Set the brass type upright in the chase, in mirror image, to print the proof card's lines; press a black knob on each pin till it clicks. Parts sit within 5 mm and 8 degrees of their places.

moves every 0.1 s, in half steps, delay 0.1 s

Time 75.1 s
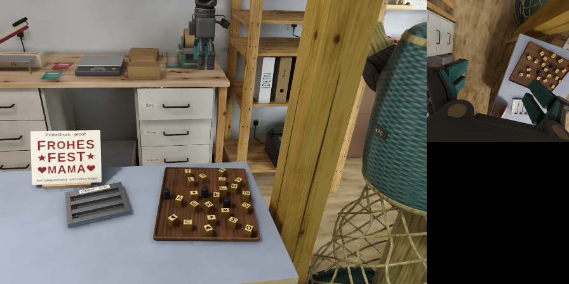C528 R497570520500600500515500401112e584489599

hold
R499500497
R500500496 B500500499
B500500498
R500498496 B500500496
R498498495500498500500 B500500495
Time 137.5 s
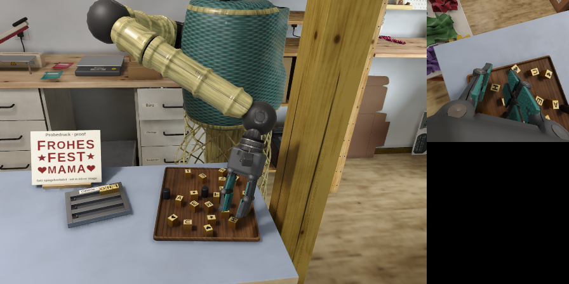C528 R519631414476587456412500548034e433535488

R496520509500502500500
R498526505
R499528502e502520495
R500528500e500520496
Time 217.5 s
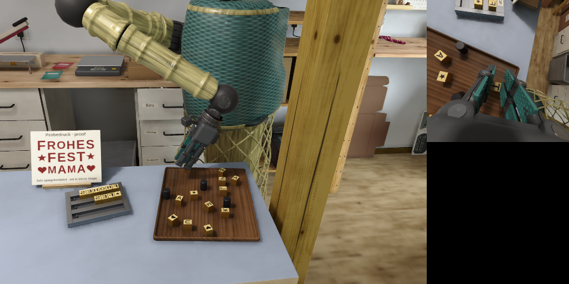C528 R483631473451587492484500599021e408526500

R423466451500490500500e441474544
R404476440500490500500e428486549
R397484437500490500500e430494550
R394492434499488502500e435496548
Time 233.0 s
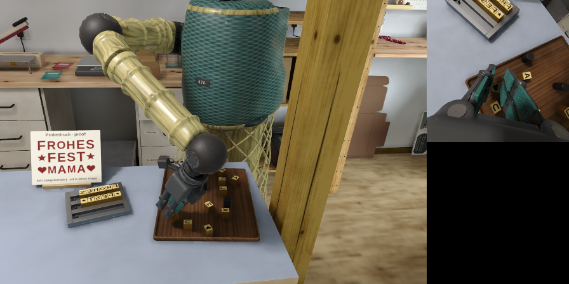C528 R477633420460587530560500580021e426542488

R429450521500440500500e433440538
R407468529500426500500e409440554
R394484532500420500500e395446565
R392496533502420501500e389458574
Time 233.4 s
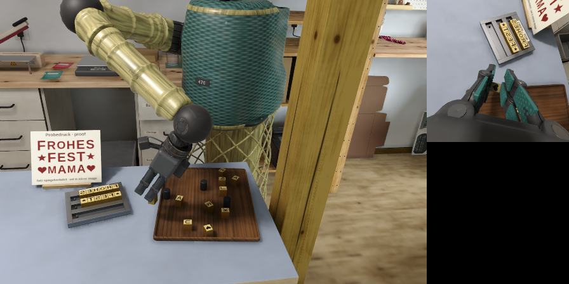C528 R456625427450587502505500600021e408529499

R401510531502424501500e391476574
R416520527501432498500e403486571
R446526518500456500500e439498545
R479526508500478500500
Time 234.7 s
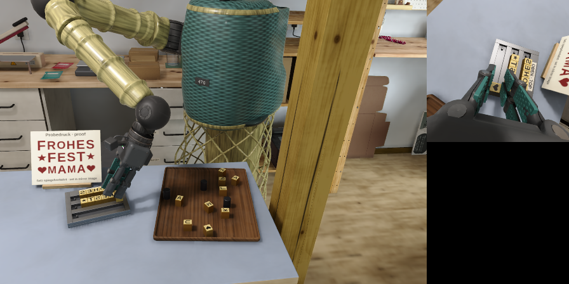C528 R440632432454587481461500592021e387527514

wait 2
R501506498
R502512496
R502518496
R501522498e501516494
R502522501e498518495
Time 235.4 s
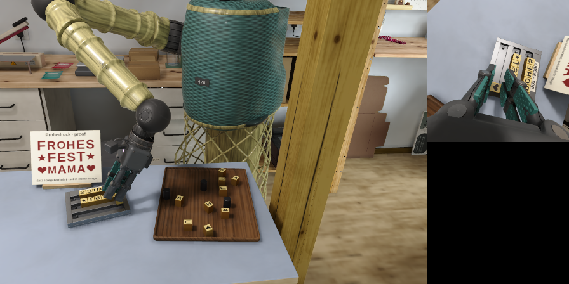C528 R440635431454587481461500592021e388529512

R502520501
R502514501
R504508502
R504504502
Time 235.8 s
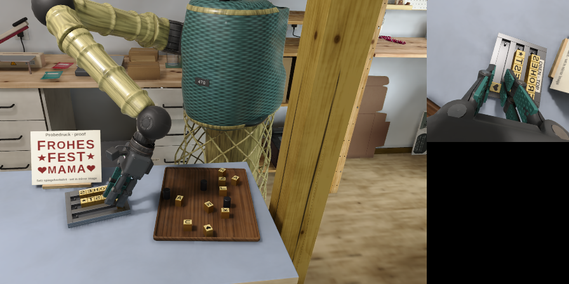C528 R441639431454587481461500592021e388531511

R502504501
hold
hold
hold
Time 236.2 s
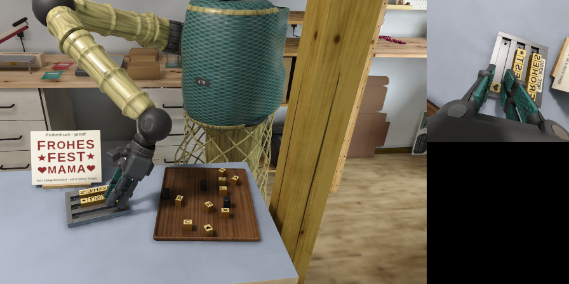C528 R441640431454586481461500592021e388531511

R502498501500500500510
R502498501500500500505
hold
R500500500
R500492500
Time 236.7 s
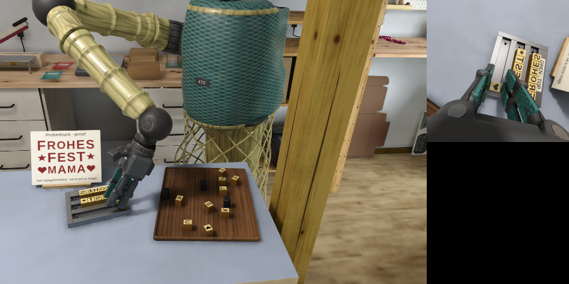C528 R441639431454586480461500592026e388531511

R500478500500498500500
R514466508501486498500e489482515
R537460521502464495500e480476526
R559464535506444492508e475474533
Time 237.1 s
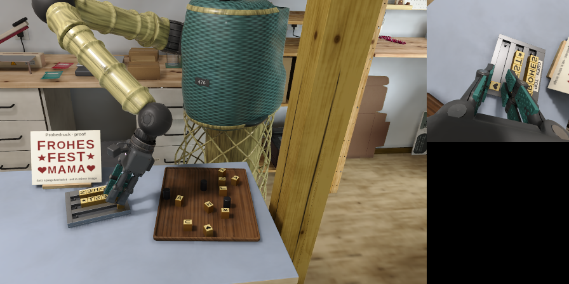C528 R443634432456587477454500589026e386527514

R580472546508432491500e476480531
R590480553510428491500e478486525
R594486554510426491500e483490519
R593488556510424493500e490494513
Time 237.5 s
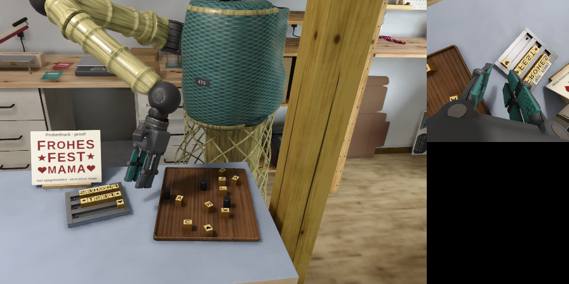C528 R461629442477591466417499555034e382523519

R595490557506424496500e495496507
R597494558503424499500e503498499
R598496556501422498500e507500494
R600498557499422497500e508504491
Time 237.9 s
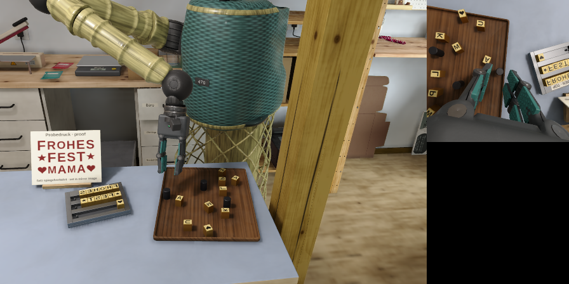C528 R481627455499593462400499501034e383522519

R597500558496422498500e510508487
R595502557493424495500e510512487
R595504557492424492500e509516484
R590510555491428492500e509524480
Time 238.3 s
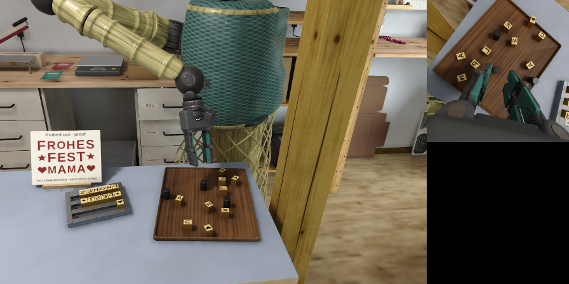C528 R502627467522591465415500447034e385524516

R579516548491436490500e507532479
R557520534493454490500
R528520517497476492500
R509518504500490496500
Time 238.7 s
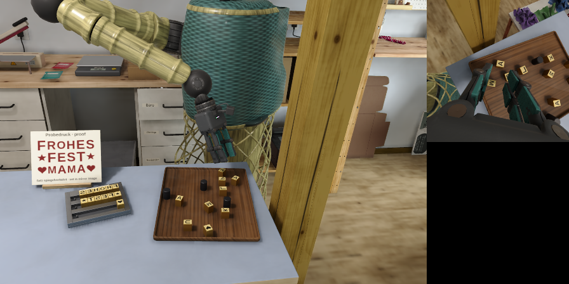C528 R517630476540587472444499417034e387529513

R502512501
hold
hold
hold
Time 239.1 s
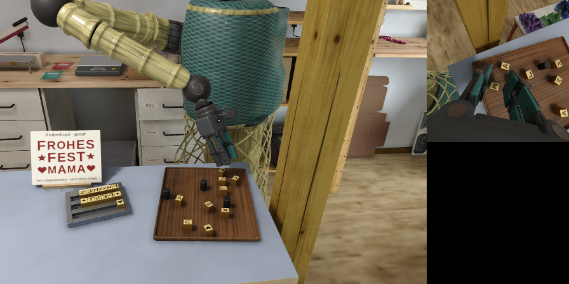C528 R517632476542587473446500416034e387530512

R501510498
R502522496
R501528498500502500500
R500530500e495534491
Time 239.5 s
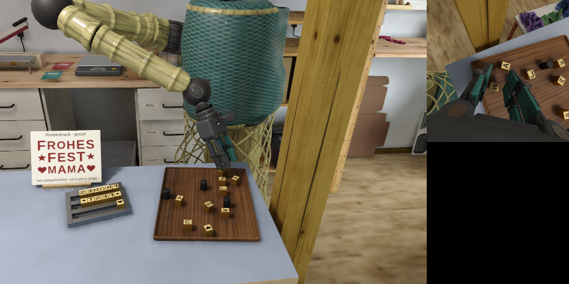C528 R517636475542587473445500416034e387533511

R500526500e494530493
R498520499
R500510500
hold
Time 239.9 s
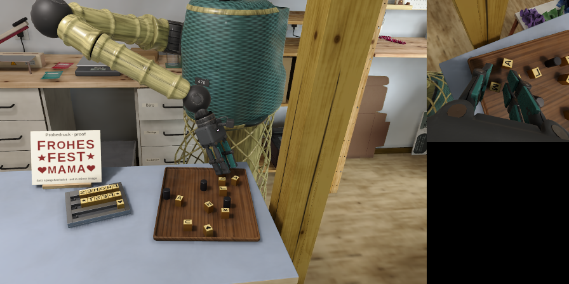C528 R517640475542587473445500417034e387538510

hold
R500500500500500500466
hold
hold
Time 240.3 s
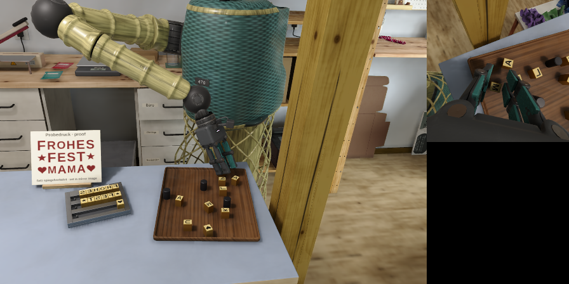C528 R517640475542587473445500417021e387538510

hold
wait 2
R501482498
R499462497500502500500
R490452493501512503500e495462515
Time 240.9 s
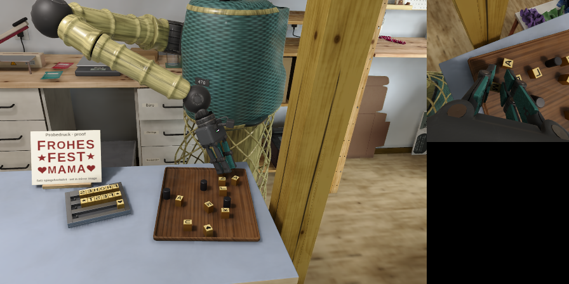C528 R517638475542587473445500417021e387534511

R473452486504526506500
R443460466508548508500
R417470450509566508500e481470529
R401480441508576508500e477482527
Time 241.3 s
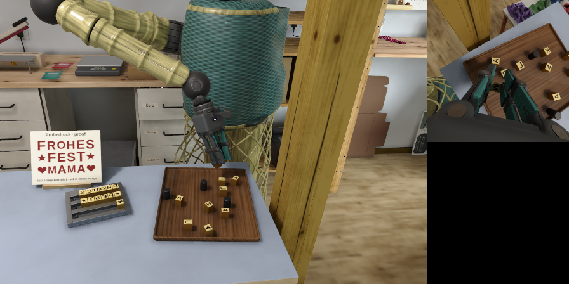C528 R508628470530589466424501435021e384526516

R394486438508580506500e481482524
R393490436507582503500e485486520
R395494436503582503500e490492513
R392498437501580503500e491496511
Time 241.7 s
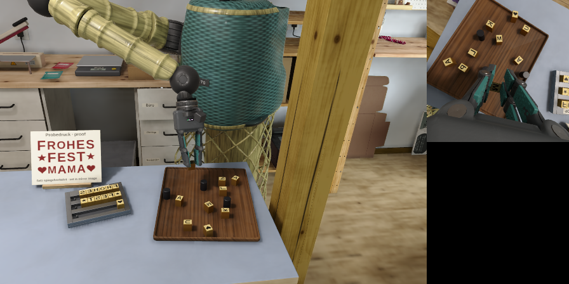C528 R485625457505592461401501488021e380524521

R392500437497580501500e495498507
R392502437494582504500e500498500
R394504438492582508500e508502491
R396506439490580509500e516504483
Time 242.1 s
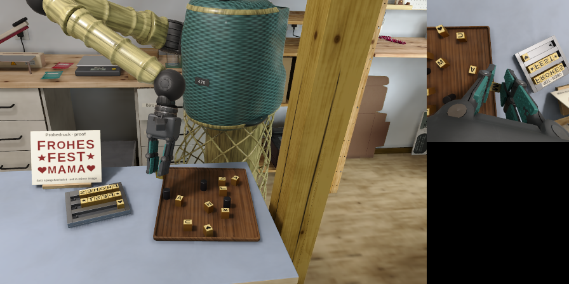C528 R462625444481591463412500547021e379524521

R398510440489578510500e520506478
R406514446492572509500e523514473
R423518457497560507500e520518474
R453522473498538505500e514520478
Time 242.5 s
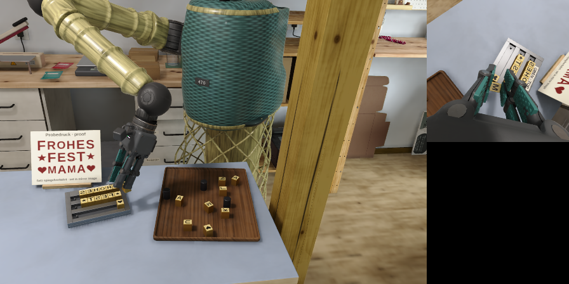C528 R441628432458587475450500586021e383527517

R481522489498518504500
R496516498
R501508498500502500500
hold
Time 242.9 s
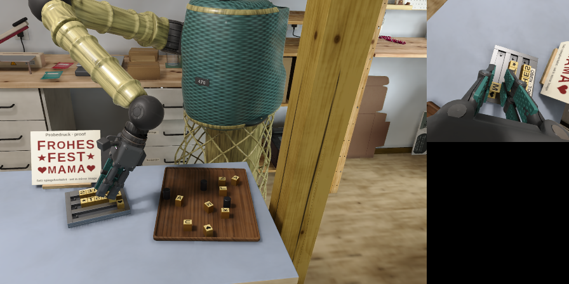C528 R436631430454586481461500592021e384529515

R500500500
hold
hold
R500506500
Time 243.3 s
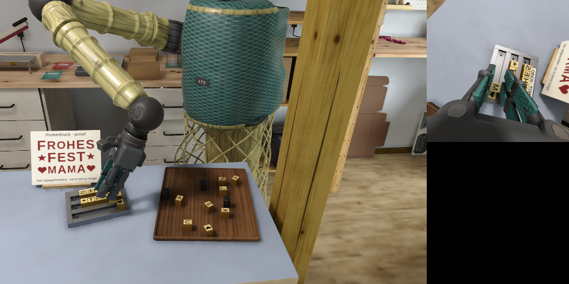C528 R436632429454587481462500592021e384529515

R500514500
R500520500
R502522501
R504522502e498518495
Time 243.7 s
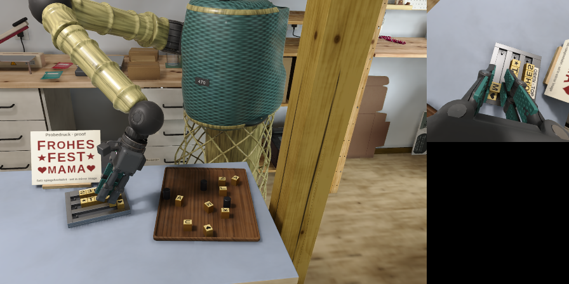C528 R436636429454587481461500592021e385531513

R504520502
R502516501
R502510501
R502504501
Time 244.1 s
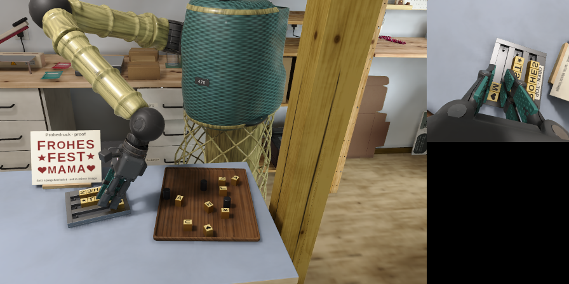C528 R437639430454587481462500592021e385534512

R502502501
hold
hold
R502500501500500500510
R502500501500500500505
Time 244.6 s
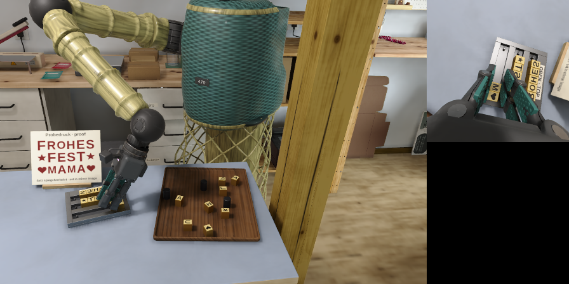C528 R437640430454586481462500592021e385534512

R500500500
hold
R500498500
R500484500
